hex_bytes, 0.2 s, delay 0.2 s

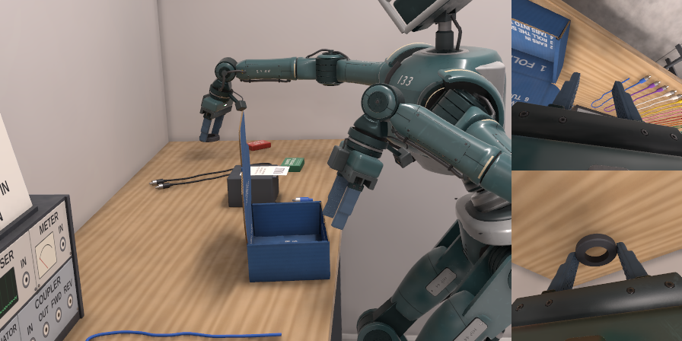R -164 520 2226, -31 94 15, -44 -1 -90, 60. L 113 443 1241, -41 91 -6, 16 1 -99, 51. Base. Camera 595, -1 28 96, 100 5 0

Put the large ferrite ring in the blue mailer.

7F28007CF8008008008AF800800800800800800897800800800
